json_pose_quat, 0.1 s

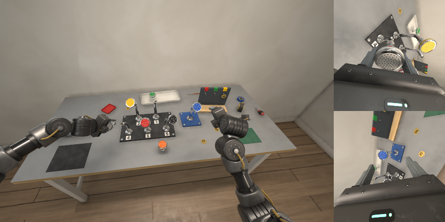R 622 -222 325, 80 0 -60, -52 -49 -70, 87. L 618 353 231, 67 -14 -73, 56 -55 62, 64. Base. Head 3 45. Camera 132 4 837, 71 3 -70, 5 -100 0
{"right": {"position": [0.622, -0.222, 0.325], "rotation": [0.226, -0.772, 0.450, -0.388], "gripper": 0.087}, "left": {"position": [0.618, 0.353, 0.231], "rotation": [0.227, 0.833, 0.414, 0.288], "gripper": 0.064}, "base": [0.000, 0.000, 0.000], "head": [0.048, 0.778]}

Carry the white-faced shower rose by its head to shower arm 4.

{"left": {"position": [0.625, 0.352, 0.224], "rotation": [0.254, 0.797, 0.468, 0.285], "gripper": 0.054}}
